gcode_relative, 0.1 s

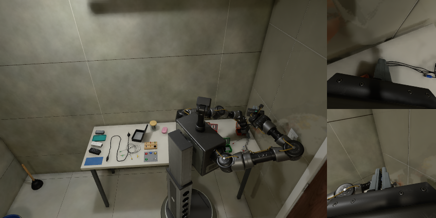R 543 -25 1335, 73 66 -16, 67 -74 0, 5. L 742 83 817, 25 -46 -86, -88 -48 0, 0. Base. Camera -630 -816 2318, 35 71 -61, 88 -47 -4

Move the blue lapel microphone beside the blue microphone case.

T1 G91 G1 X-0.7 Y-0.3 Z3.3 A0.0 B0.0 C0.0 S0.0
